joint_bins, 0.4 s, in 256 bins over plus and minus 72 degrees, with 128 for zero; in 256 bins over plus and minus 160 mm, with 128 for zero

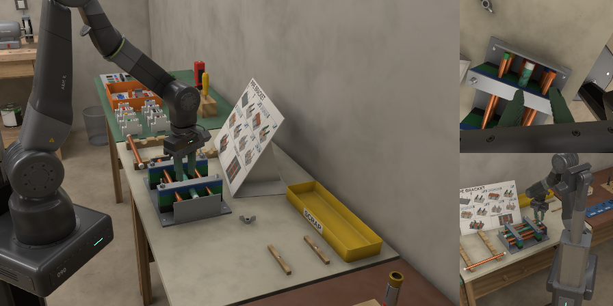R joints -58 25 108 0 46 75, 310 282 141, 1 0 -100, -27 -96 -1, 36. Torso joints 517. Base. Camera 851 -603 724, -37 81 -45, 91 42 2

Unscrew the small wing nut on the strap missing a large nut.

114 124 144 128 117 153 83 128 128 128 128
